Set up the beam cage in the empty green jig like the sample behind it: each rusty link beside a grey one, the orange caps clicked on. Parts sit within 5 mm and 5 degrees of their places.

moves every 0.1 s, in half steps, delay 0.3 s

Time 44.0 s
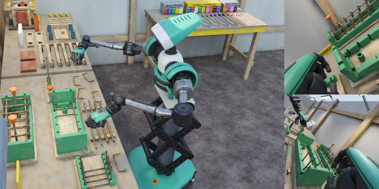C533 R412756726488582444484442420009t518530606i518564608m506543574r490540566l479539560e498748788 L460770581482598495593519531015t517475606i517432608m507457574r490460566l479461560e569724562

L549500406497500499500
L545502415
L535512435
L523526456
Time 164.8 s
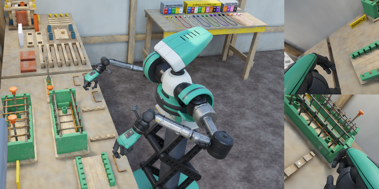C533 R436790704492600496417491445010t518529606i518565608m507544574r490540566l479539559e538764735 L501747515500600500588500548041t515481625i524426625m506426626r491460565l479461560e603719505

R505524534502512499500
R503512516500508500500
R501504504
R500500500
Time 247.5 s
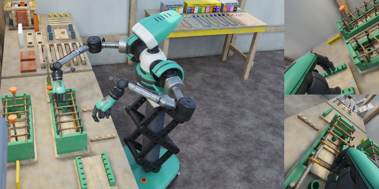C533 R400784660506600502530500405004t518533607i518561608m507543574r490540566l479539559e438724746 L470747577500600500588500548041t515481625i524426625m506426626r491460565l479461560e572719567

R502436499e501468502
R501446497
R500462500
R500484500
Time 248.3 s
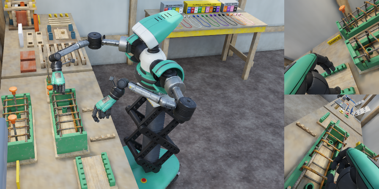C533 R400768660506600502530500405004t518533607i518561608m507543574r490540566l479539559e438717747 L470747577500600500588500548041t515481625i524426625m506426626r491460565l479461560e572719568

Rt500497504i499504506m499500505
Rt500485514i499517515m499503521
Rt499469517i501532516m498524542
Rt498463511i503536508m498556543
Rt499470503i506525501m501550528
Rt498484499i505512499m502535507
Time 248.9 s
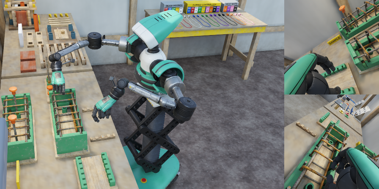C533 R400768659506600502530500405012t518528613i517568616m506543582r490540566l479539559e438717747 L470747577500600500588500548041t515481625i524426625m506426626r491460565l479461560e572719568

Rm502517500
hold
R499498503t500504501i501497501m500496500
R493498511500508500500t500509502i501492501m500488500
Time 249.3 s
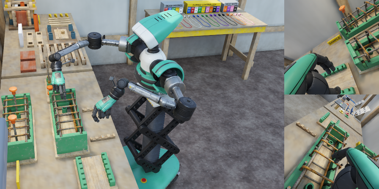C533 R400768659506600502530500405096t516489623i522605624m506597626r490540566l479539559e438717747 L470747577500600500588500548041t515481625i524426625m506426626r491460565l479461560e572719568

R488500521500518500500t500514501i500489500m500488500
R480502534501526502500t500512501i500493499m500495500
R474502542501532502500i500497498m500496500
R471502546501536502500t500495499i500507499
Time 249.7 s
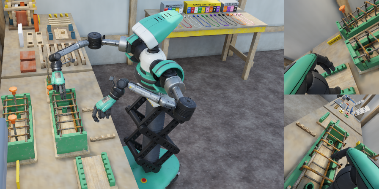C533 R400768660506600502529500404092t515491624i524599626m506598625r490540566l479539559e438717747 L470747577500600500588500548041t515481625i524426625m506426626r491460565l479461560e572719568

R470504544501538502500t500500499i500502501m500494500r500500499l500501499e510488543
R470502544501536502500t500498499i500497500m500499500r499500500l500501500e515486544
R471502546500536500500t500501499i500497500r500500501l500500501e513486538
R471502546501536502500t500501499i500498499r500500501e515492539
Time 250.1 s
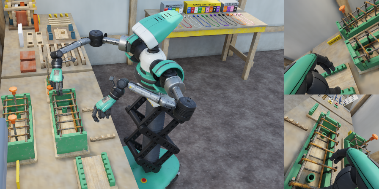C533 R395769668505600501507501400075t515502625i524594626m506591625r490540566l479539559e439717757 L470747577500600500588500548041t515481625i524426625m506426626r491460565l479461560e572719568

R473504545503538501500t500501500i500501500m500499500e513494534
R473502545501538502500t500507501i500497500m500496500r500500498l501500499e513494532
R470502544501536502500t500502500i500499500m501500500r500499500l501500500e514494529
R471502546501536502500t500506500i500497500m500498500r500500499l500500499e513490525
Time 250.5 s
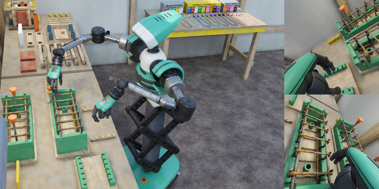C533 R388770677504600500480501402074t515502624i523592626m506590625r490540566l478539560e442714765 L470747577500600500588500548041t515481625i524426625m506426626r491460565l479461560e572719568

R470502544501536502500t500498500i501500500m500503500r500500501l500500501e511490521
R472508543503536501500t500497500
R473512541503536501500
R475514538501536502500
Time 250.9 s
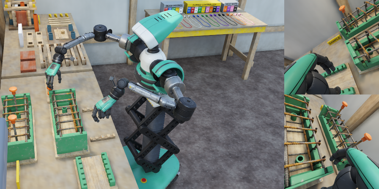C533 R382770686503600499454501411068t515506625i523590626m507588625r490540566l479539559e445713772 L470747577500600500588500548041t515481625i524426625m506426626r491460565l479461560e572719568

R477520537501538502500i499500500
R480528534501538502500
R480532530501536502500
R480536530501536502500
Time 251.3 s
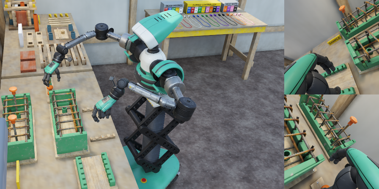C533 R376773695502600499432501427072t515504625i524590626m506590625r490540566l479539560e447712775 L470747577500600500588500548041t515481625i524426625m506426626r491460565l479461560e572719568

R482538527501536502500e496498493
R485536524503532501500e495498491
R485528520503528501500
R490524514501520502500
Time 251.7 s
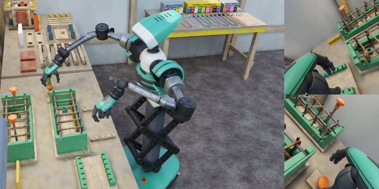C533 R371779702501600499415500447072t515503625i523590626m506590625r490540566l479539560e447713776 L470747577500600500588500548041t515481625i524426625m506426626r491460565l479461560e572719568

R492514509500514500500
hold
R501500502500502500500
hold
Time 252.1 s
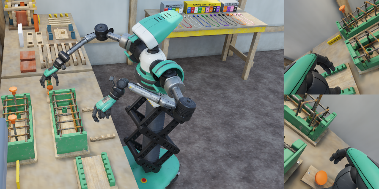C533 R368786706500600500406500466072t515503625i523590626m506590625r490540566l479539560e446713775 L470747577500600500588500548041t515481625i524426625m506426626r491460565l479461560e572719567

hold
R499522503t500501500i500498500m500497500
R497546503t500503500i500496500m500495500
R497556503m500495500
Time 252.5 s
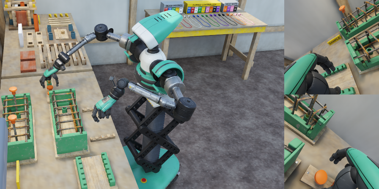C533 R368787707500600500405500469072t515503625i523590626m506590625r490540566l479539560e446713775 L470747577500600500588500548041t515481625i524426625m506426626r491460565l479461560e572719567

R497552503t500503500i500496500m500495500
R499542503t500503500i500496500m500495500
R501532502t500503500i500496500m500495500
R502516499t500503500i500496500m500495500
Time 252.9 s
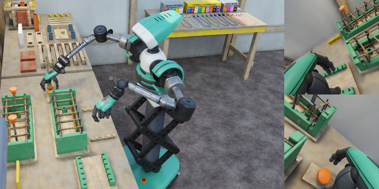C533 R367794707500600500405500468066t515505625i523587626m506586625r490540566l479539560e445716773 L470747577500600500588500548041t515481625i524426625m506426626r491460565l479461560e572719568

Rt500503500i500496500m500495500
Rt500503500i500496500m500495500
R500500500t500504500i500495500m500495500
Rt500504500i500495500m500495500
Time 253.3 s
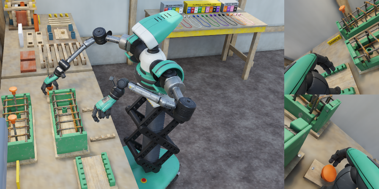C533 R367802707500600500405500469057t515509625i523582626m506580625r490540566l479539560e444719772 L470747577500600500588500548041t515481625i524426625m506426626r491460565l479461560e572719567

Rt500504500i500495500m500495500
Rt500504500i500494500m500499500
Rt500505500i500494500m500501500
Rt500505500i500494500
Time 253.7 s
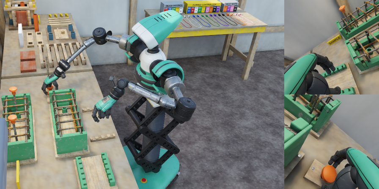C533 R367802707500600500405500469046t515514625i523576626m506573625r490540566l479539560e444719772 L470747577500600500588500548041t515481625i524426625m506426626r491460565l479461560e572719567

Rt500505500i500499500
Ri500496499m500498499l500500499
Rt500511498i499492498m500494498r500500498l500501498
Rt501518496i499488497m500491497r500500497l501500497
